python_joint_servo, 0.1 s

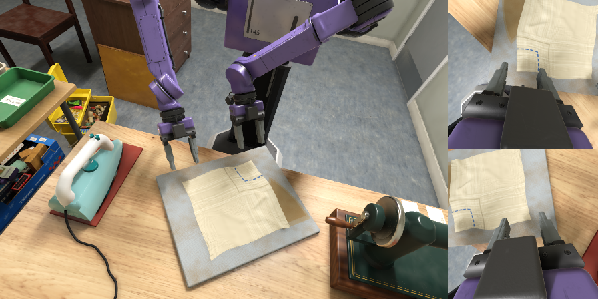R joints 126 25 20 103 -36 1 -18, 598 -154 857, 50 40 -77, 62 -78 0, 60. L joints 120 -6 50 103 -68 -85 164, 467 19 866, 48 36 -80, 58 -81 -2, 60. Torso joints 714. Camera 1010 14 1464, -63 -9 -77, -25 97 9
right.servo_j([2.202, 0.440, 0.352, 1.793, -0.635, 0.013, -0.307])
right.gripper.move(0.060)
left.servo_j([2.091, -0.109, 0.877, 1.804, -1.195, -1.487, 2.858])
left.gripper.move(0.060)
torso.move(0.714)

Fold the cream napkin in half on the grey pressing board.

right.servo_j([2.187, 0.433, 0.351, 1.787, -0.639, 0.027, -0.311])
left.servo_j([2.072, -0.198, 0.842, 1.760, -1.187, -1.500, 2.966])
